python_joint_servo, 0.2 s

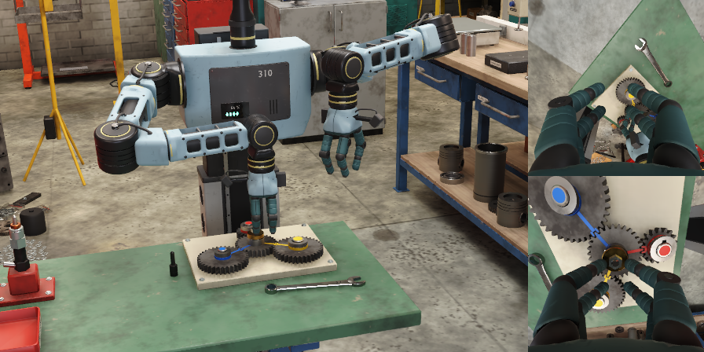R joints 75 26 -88 120 -104 92 102, 333 -26 80, -1 0 -100, -99 15 1, 22, tips 19 -19 131, 19 19 131, -19 19 131, -19 -19 131. L joints 120 44 -107 116 -69 86 20, 405 139 226, 0 0 -100, 68 -73 0, 29, tips 18 23 131, 19 -23 131, -19 -23 131, -19 23 131. Torso joints 714. Base. Camera 1954 -373 796, -92 20 -34, 23 97 -4
right.servo_j([1.307, 0.459, -1.540, 2.092, -1.817, 1.610, 1.778])
right.gripper.move(0.022)
right.move_thumb(0.019, -0.019, 0.131)
right.move_index(0.019, 0.019, 0.131)
right.move_middle(-0.019, 0.019, 0.131)
right.move_ring(-0.019, -0.019, 0.131)
left.servo_j([2.091, 0.774, -1.864, 2.019, -1.207, 1.492, 0.352])
left.gripper.move(0.029)
left.move_thumb(0.018, 0.023, 0.131)
left.move_index(0.019, -0.023, 0.131)
left.move_middle(-0.019, -0.023, 0.131)
left.move_ring(-0.019, 0.023, 0.131)
torso.move(0.714)
base.move(0.000, 0.000, 0.000)

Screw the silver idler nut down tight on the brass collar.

right.servo_j([1.347, 0.471, -1.584, 2.138, -1.795, 1.579, 1.143])
right.move_thumb(0.018, -0.020, 0.131)
left.move_middle(-0.019, -0.022, 0.131)
left.move_ring(-0.019, 0.022, 0.130)
